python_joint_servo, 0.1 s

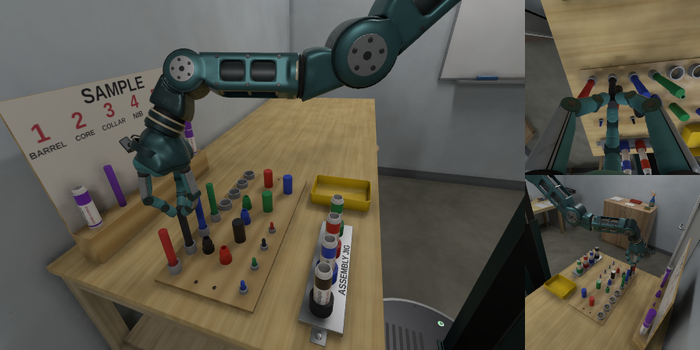R joints -19 39 55 25 -62 138, 599 224 120, 0 0 -100, -57 -82 0, 11, tips 0 -14 152, 12 7 153, -12 7 152. Torso joints 805. Base. Camera 289 520 406, 35 -79 -50, -93 -36 -6
arm.servo_j([-0.334, 0.684, 0.955, 0.441, -1.086, 2.414])
arm.gripper.move(0.011)
arm.move_thumb(0.000, -0.014, 0.152)
arm.move_index(0.012, 0.007, 0.153)
arm.move_middle(-0.012, 0.007, 0.152)
torso.move(0.805)
base.move(0.000, 0.000, 0.000)

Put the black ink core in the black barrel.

arm.servo_j([-0.339, 0.666, 1.143, 0.410, -1.241, 2.492])
arm.gripper.move(0.000)
arm.move_thumb(0.000, -0.005, 0.148)
arm.move_index(-0.001, 0.000, 0.145)
arm.move_middle(-0.001, 0.001, 0.146)
